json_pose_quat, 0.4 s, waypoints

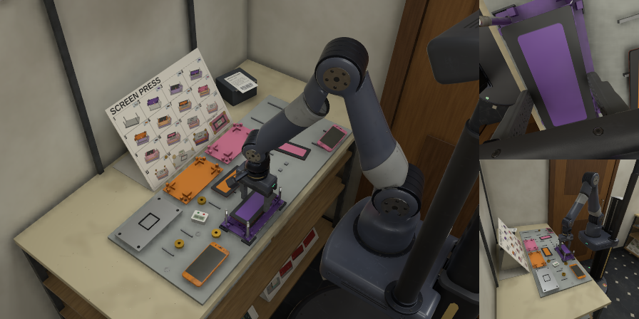R 414 99 76, 2 -1 -100, 100 0 2, 69. Base. Camera -94 852 1153, 42 -57 -71, -80 -60 -1
{"arm": {"position": [0.414, 0.099, 0.076], "rotation": [0.008, 0.708, 0.706, 0.004], "gripper": 0.069}, "base": [0.000, 0.000, 0.000]}

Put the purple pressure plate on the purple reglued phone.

{"arm": {"position": [0.415, 0.099, 0.060], "rotation": [0.008, 0.708, 0.706, 0.005], "gripper": 0.065}}
